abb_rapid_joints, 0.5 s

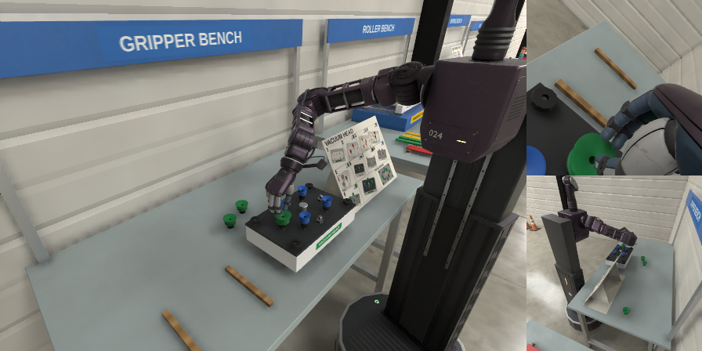R joints 50 65 -69 117 -136 54 -136, 472 -216 172, 0 0 -100, 96 26 0, 13, tips 13 28 103, 20 54 105, 5 54 105, -8 33 54, -17 33 49. Torso joints 791. Base. Camera 847 323 635, -45 -76 -47, -85 52 -3
MoveAbsJ [50.0,65.3,-68.7,116.8,-136.1,54.3,-136.2], vmax, fine, tool0;
g_MoveTo 12.7;
Set_thumb [13.2,28.2,103.1];
Set_index [19.5,53.5,105.1];
Set_middle [5.2,53.6,104.5];
Set_ring [-8.1,33.2,54.4];
Set_little [-17.4,32.7,49.2];
Set_torso [790.7];
Set_base [0.0,0.0,0.0];

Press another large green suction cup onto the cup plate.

MoveAbsJ [50.4,67.3,-67.7,119.3,-135.8,56.1,-133.9], vmax, fine, tool0;
g_MoveTo 48.1;
Set_thumb [12.9,4.1,104.5];
Set_index [19.8,74.6,105.7];
Set_middle [5.2,74.7,105.6];
Set_ring [-8.2,33.3,55.5];
Set_little [-17.5,32.7,50.0];
